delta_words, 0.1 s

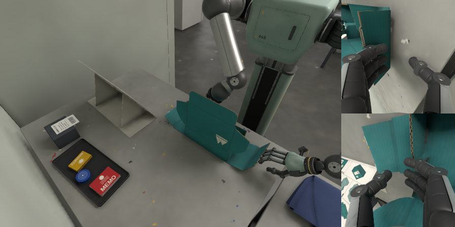R 84 694 687, -46 84 30, 58 54 -61, 22, tips 0 -21 145, 23 20 147, 0 19 146, -23 20 148. L 386 734 423, -60 67 44, 49 74 -46, 40, tips 0 30 145, 23 -28 146, 0 -28 147, -23 -28 146. Base. Camera 1583, -2 71 71, 100 3 0

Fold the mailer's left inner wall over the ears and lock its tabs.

R right 1 down 8 away 3 tipaway 1 open 1t500500500i500509502m500499500r500510502 L left 20 up 17 away 18 tipaway 0 close 1t500501500i500500500m500500500r500499500 B500500500
